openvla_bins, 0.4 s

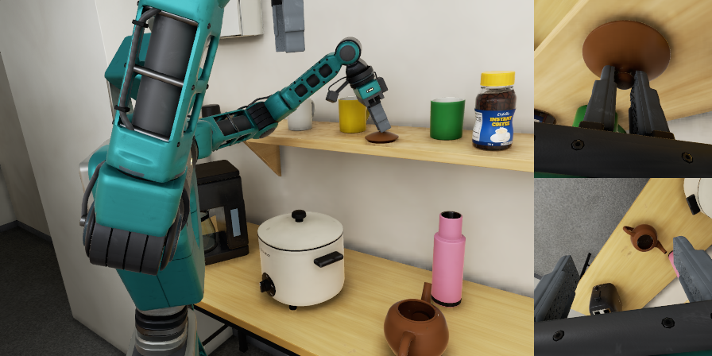R 35 -215 659, 8 95 31, -12 -30 95, 94. L 300 -137 1067, 48 83 27, 1 -32 95, 18. Camera 1394, -8 -95 -31

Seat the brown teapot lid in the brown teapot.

128 128 128 128 128 128 255 128 128 128 128 128 128 0
